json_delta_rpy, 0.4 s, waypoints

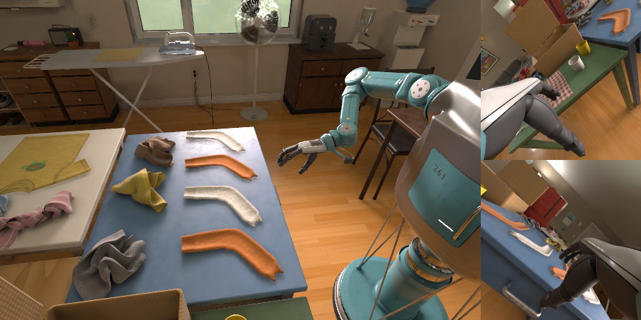R 461 -290 185, 54 1 -84, 84 1 54, 83, tips 15 -2 124, 21 95 126, 4 96 125. L 387 414 246, 0 0 -100, -100 0 0, 96, tips 15 12 123, 21 -106 124, 4 -106 125. Base. Camera 756 378 785, -12 -77 -63, -99 15 1

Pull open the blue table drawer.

{"right": {"position": {"x": 2.9, "y": -0.9, "z": -34.7}, "rotation": {"roll": 0.2, "pitch": -6.2, "yaw": -0.3}, "grip": 0.47, "thumb": {"thumb_x": 0.0, "thumb_y": 20.9, "thumb_z": -0.1}, "index": {"index_x": 0.0, "index_y": -18.7, "index_z": -0.1}, "middle": {"middle_x": 0.0, "middle_y": -19.5, "middle_z": 0.0}}, "base": {"forward": 0.0, "left": -0.1, "turn_left": 0.0}}
